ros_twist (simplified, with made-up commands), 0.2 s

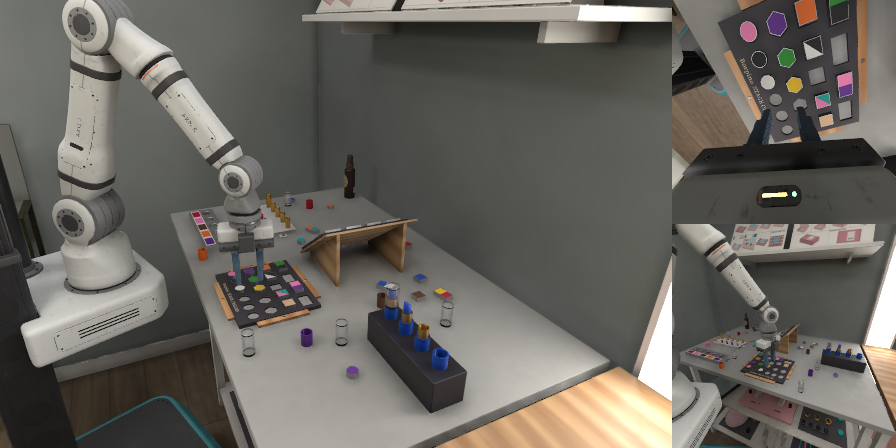R 266 -308 67, 0 0 -100, 85 -52 0, 36. Base. Camera -196 -1058 567, 63 66 -40, 72 -69 1

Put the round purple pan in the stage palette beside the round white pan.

twist: {linear: {x: -0.004, y: -0.226, z: 0.048}, angular: {x: 0.01, y: -0.01, z: 0.15}}
gripper: {position: 0.036}
cmd_vel: {linear: {x: 0.000, y: 0.000}, angular: {z: 0.00}}
